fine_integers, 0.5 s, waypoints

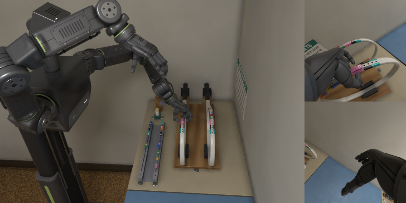R 484 -143 722, 0 0 -100, 100 0 0, 81, tips 13 -10 103, 18 89 104, 3 90 105, -11 90 102, -24 88 86. L 536 194 267, 3 -18 -98, -99 -13 -1, 17, tips 14 -18 90, 15 -59 91, 5 -37 56, -9 -36 49, -19 -35 44. Base. Camera 683 -836 1097, -23 80 -56, 97 22 -8
48390,-14291,72185,-22211,-22206,44,8060,1253,-1036,10329,1775,8899,10427,330,8962,10528,-1055,8990,10218,-2367,8784,8576,53617,19415,26669,22649,-19914,2153,1689,1398,-1822,9045,1472,-5865,9129,536,-3678,5611,-869,-3567,4924,-1866,-3499,4352,0,0,0

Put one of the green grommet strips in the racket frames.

48371,-14294,72196,-22221,-22216,50,8060,1252,-1034,10329,1776,8898,10428,330,8961,10529,-1056,8989,10218,-2367,8783,8577,53634,19379,27284,22645,-19917,2163,1685,1412,-1912,9023,1392,-5951,9133,536,-3683,6206,-861,-3351,5484,-1765,-3306,4827,6,5,-2
